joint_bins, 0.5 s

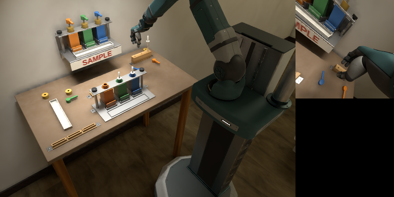R joints 94 41 94 7 1, 34 -646 1039, 1 -2 -100, -7 -100 2, 29, tips 15 25 124, 21 69 125, 4 69 125. Torso joints 751. Base. Camera 738 371 1720, -46 -58 -67, -79 61 2

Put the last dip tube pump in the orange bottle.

153 167 54 166 127 79 128 128 128 128 128 128 128 128 128 128 128 128 128
